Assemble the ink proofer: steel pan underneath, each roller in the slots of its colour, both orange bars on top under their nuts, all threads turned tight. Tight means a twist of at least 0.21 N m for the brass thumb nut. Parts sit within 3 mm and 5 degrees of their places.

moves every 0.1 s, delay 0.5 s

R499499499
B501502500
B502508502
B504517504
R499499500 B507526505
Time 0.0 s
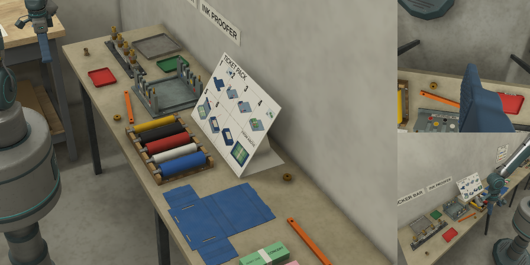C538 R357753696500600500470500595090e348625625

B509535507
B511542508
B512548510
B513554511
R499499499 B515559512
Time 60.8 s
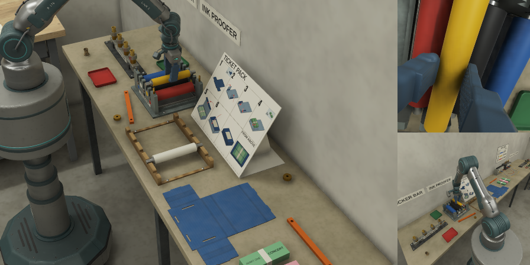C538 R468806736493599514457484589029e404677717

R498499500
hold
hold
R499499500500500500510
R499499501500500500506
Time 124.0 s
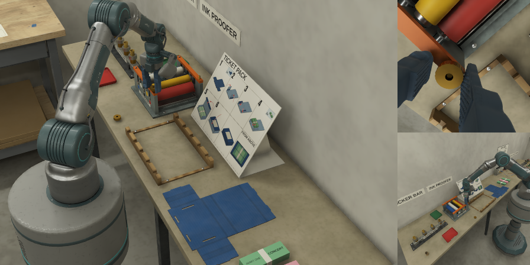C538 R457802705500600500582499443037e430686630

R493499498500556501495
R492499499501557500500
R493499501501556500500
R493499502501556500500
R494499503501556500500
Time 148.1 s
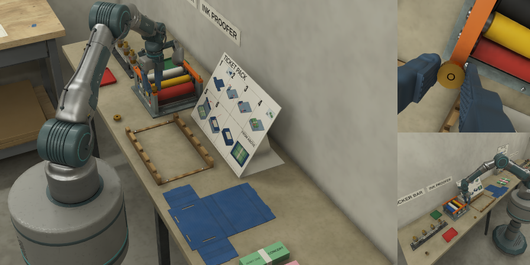C538 R457803710500600500583500555028e430689632

hold
hold
R501498498500501500510
R501498498500501500509
hold
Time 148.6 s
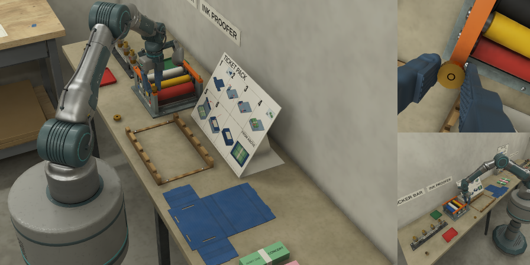C538 R457803709500600500584500554028e430689632

hold
hold
hold
hold
hold
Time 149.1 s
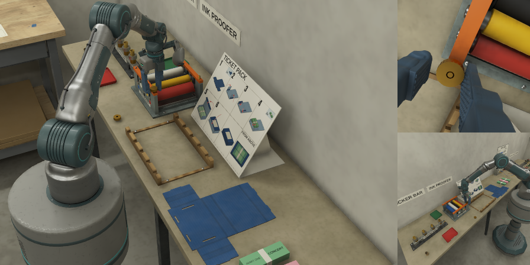C538 R458803709500600500585500553037e431689632

hold
R500492499
R500485498500499500500
R498479491500495500500
R493478481500489500500
R486484468500481500500
R481493458500474500500
R480498453500471500500
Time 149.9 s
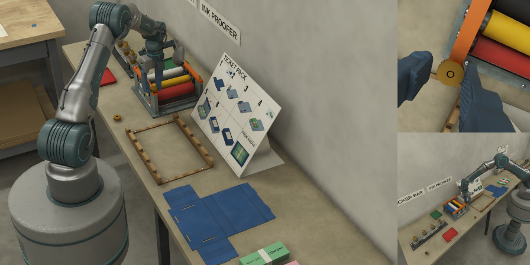C538 R458801709500600500584500554037e430687631

R480500453500470501500
R480504453500469501500
R480509454500469500500
R480514455499469500500
R481518457499468500500
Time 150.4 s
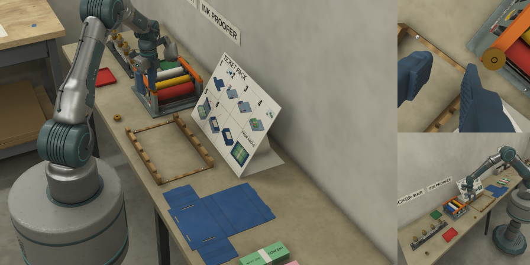C538 R450795692500600500559500581037e426672620

R482523459500469501500
R483526462500470501500
R486526468499474500500
R489523474499479500500
R492516481500485500500
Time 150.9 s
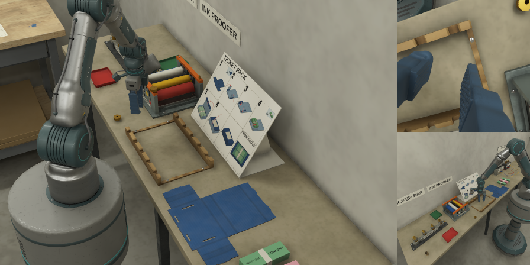C538 R440801669500600500504500600037e421663610

R495509487500490500500
R497504493500495500500
hold
hold
hold
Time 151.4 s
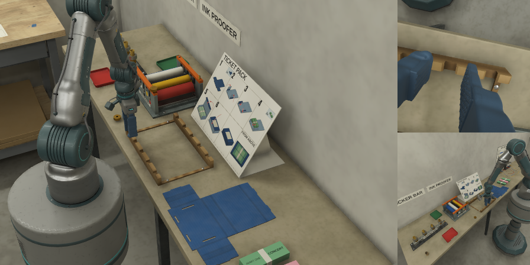C538 R433814653500600500460500592037e421665612

B500503500
B500513500
B501527500
B501541499
B501551499
B501558499
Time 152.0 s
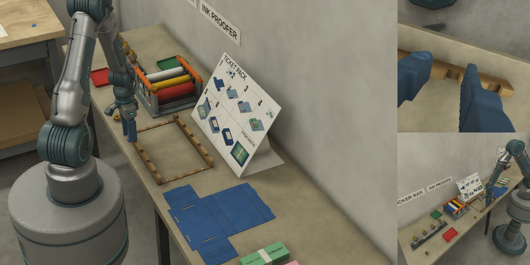C538 R432816652500600500456500590037e420665613

B502561499
B502560499
B502555500
B501546500
B501535500
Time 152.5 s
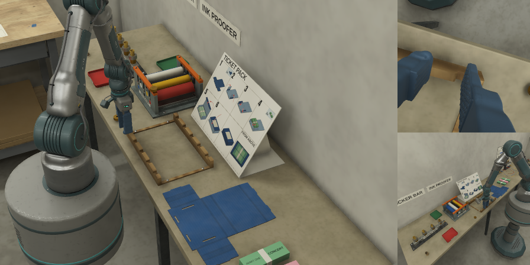C538 R423816672500600500457500590037e411665633

B500521499
hold
hold
hold
hold
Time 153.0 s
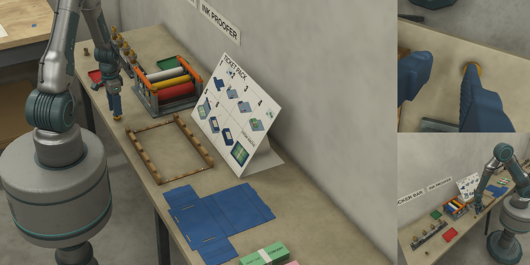C538 R413816696500600500457500590037e400665658

hold
hold
hold
R498504501
R496510503
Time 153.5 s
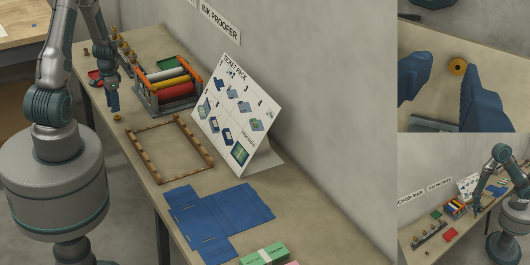C538 R412815698500600500457500590037e400665660

R495511505
R496509504
R497505501500499500500
hold
hold
